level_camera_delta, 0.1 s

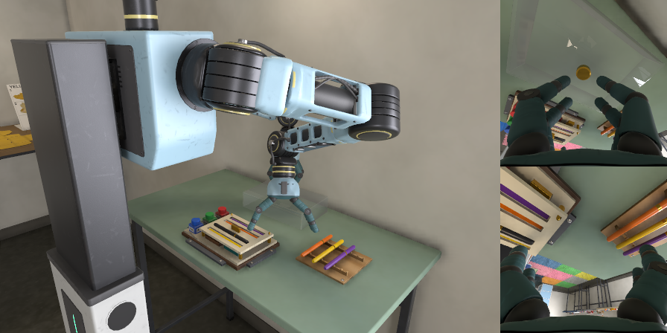R 82 473 804, -2 91 -40, 100 1 -5, 112, tips 19 -81 121, 19 81 121, -19 81 121, -19 -82 121. L 112 455 1061, -2 100 -9, 98 0 -19, 36, tips 19 26 131, 19 -26 131, -19 -25 131, -19 25 131. Base. Camera 557, 0 35 94, 100 0 0

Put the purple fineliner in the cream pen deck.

R543500488500475500500i500500499m500500500r500499500 L500500500500500500501t500500500i500500500m500500500r500500500 B500500500
